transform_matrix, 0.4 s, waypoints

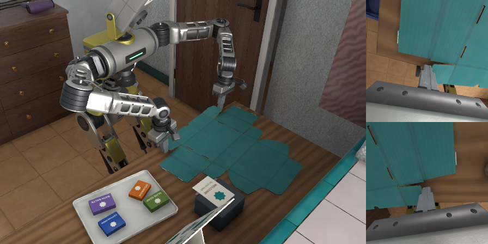R 393 -153 18, 0 12 -99, -2 -99 -12, 0. L 402 227 19, 1 -13 -99, -2 -99 13, 0. Base. Camera 1043 -920 928, -47 64 -61, 79 61 3
right matrix: 1.000 -0.018 0.003 0.393 -0.018 -0.992 0.122 -0.153 0.000 -0.122 -0.993 0.018; gripper: 0.000
left matrix: 1.000 -0.016 0.005 0.402 -0.015 -0.992 -0.128 0.227 0.007 0.128 -0.992 0.019; gripper: 0.000
base: 0.000 0.000 0.000

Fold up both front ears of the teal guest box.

right matrix: 1.000 -0.017 0.008 0.394 -0.018 -0.810 0.586 -0.122 -0.004 -0.586 -0.810 0.046
left matrix: 1.000 -0.025 -0.005 0.401 -0.023 -0.807 -0.590 0.198 0.010 0.590 -0.807 0.046
